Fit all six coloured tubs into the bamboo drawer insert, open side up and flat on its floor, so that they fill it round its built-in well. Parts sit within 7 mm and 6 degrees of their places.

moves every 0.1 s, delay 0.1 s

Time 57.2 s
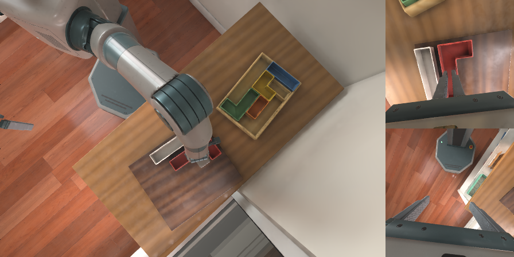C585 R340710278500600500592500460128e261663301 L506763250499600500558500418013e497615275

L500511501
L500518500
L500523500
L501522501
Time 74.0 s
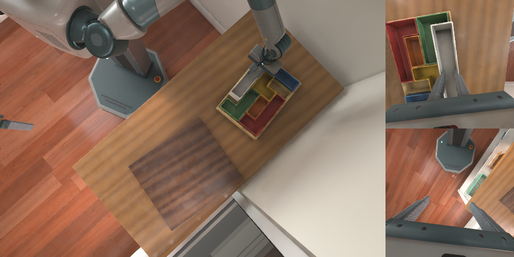C585 R340710278500600500592500460128e261663301 L573758336495600494423500564027e525636381

L498506498504499495500e504485473
L498504499503499497500
L499502501502500498500
L499500501
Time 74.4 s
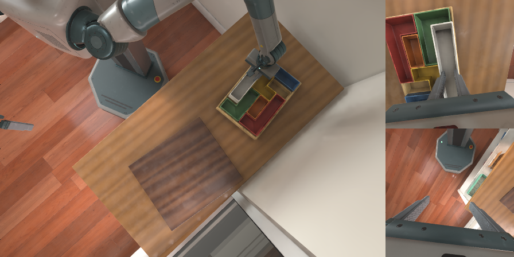C585 R340710278500600500592500460128e261663301 L573760335500600499423500563027e527631372

hold
hold
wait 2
L499500501
L499501502500500501500
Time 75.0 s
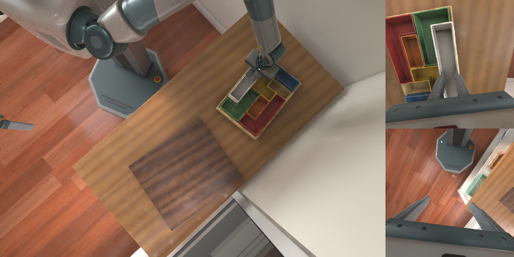C585 R340710278500600500592500460128e261663301 L572760335500600500423500564027e527630371

L499504501
L500506501
L500507500
L500507499
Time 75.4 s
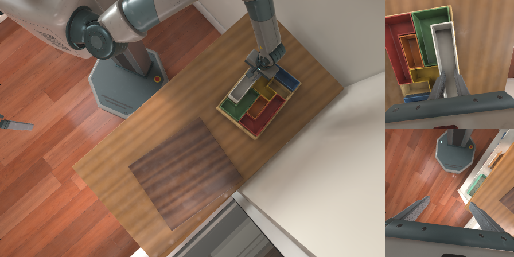C585 R340710278500600500592500460128e261663301 L572762335499600500423499564027e527631371

L500506498
L500505497
L500506498
L500508500
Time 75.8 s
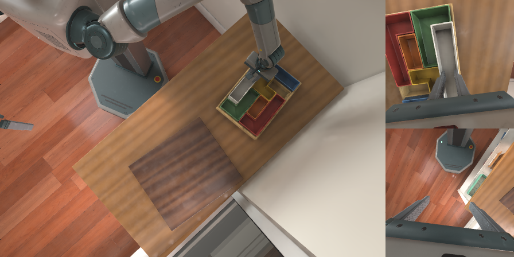C585 R340710278500600500592500460128e261663301 L572764334499600500423499564027e529633370

L500511501
L500514502
L500516502
L500516502
